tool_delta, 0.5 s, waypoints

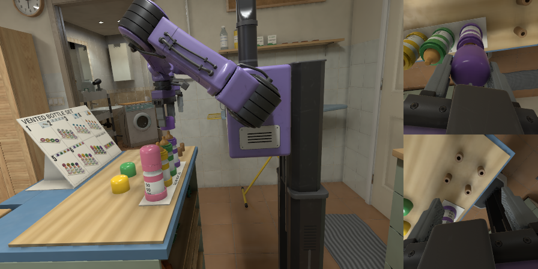R -154 133 1081, 0 100 0, 78 0 63, 94. L -146 148 879, 0 100 0, 40 0 92, 57. Base. Camera 344, -2 23 97, 100 8 0

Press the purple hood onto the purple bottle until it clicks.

R501500500 L500499514500500500490 B500500500
